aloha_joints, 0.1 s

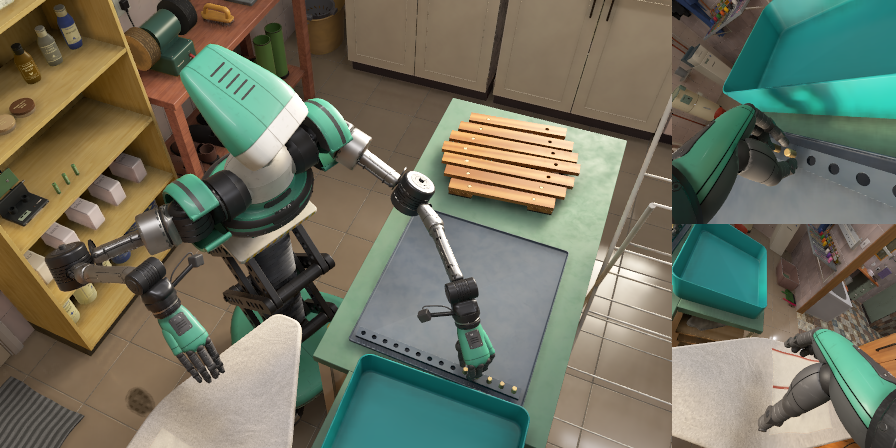R joints 106 110 -67 130 -85 82 -158, 346 -398 270, 0 0 -100, 100 0 0, 96, tips 15 -12 123, 21 106 124, 4 106 125, -12 107 122, -28 104 102. L joints 74 18 -62 55 56 -57 9, 696 85 31, 0 -1 -100, -92 40 0, 9, tips 15 -30 124, 15 -64 125, 6 -44 74, -10 -40 66, -21 -39 60. Torso joints 262. Base. Camera 1050 -548 1449, -50 39 -77, 66 75 -6
[1.293, 0.317, -1.082, 0.960, 0.985, -0.994, 0.151, 0.09, 0.015, -0.030, 0.124, 0.015, -0.064, 0.125, 0.006, -0.044, 0.074, -0.010, -0.040, 0.066, -0.021, -0.039, 0.060, 1.851, 1.916, -1.171, 2.267, -1.482, 1.438, -2.765, 1.00, 0.015, -0.012, 0.123, 0.021, 0.106, 0.124, 0.004, 0.106, 0.125, -0.012, 0.107, 0.122, -0.028, 0.104, 0.102, 0.262, 0.000, 0.000, 0.000]

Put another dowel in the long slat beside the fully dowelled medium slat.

[1.293, 0.318, -1.081, 0.960, 0.985, -0.995, 0.151, 0.02, 0.015, -0.035, 0.124, 0.015, -0.059, 0.125, 0.006, -0.044, 0.075, -0.011, -0.040, 0.066, -0.021, -0.039, 0.060, 1.851, 1.915, -1.171, 2.266, -1.482, 1.438, -2.765, 1.00, 0.015, -0.012, 0.123, 0.021, 0.106, 0.124, 0.004, 0.106, 0.125, -0.013, 0.107, 0.122, -0.028, 0.104, 0.102, 0.262, 0.000, 0.000, 0.000]
